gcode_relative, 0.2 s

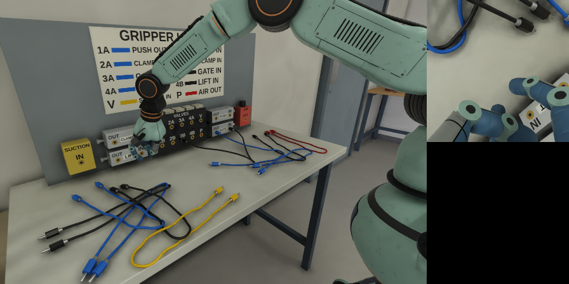R 593 339 94, 29 5 -95, 94 18 30, 33, tips 0 28 102, 20 12 146, -20 12 146. Base. Camera -55 592 413, 72 -59 -37, -64 -77 -1

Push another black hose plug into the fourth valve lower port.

G91 G1 X-6.8 Y45.3 Z-3.7 A0.1 B-1.2 C1.3 S33.3
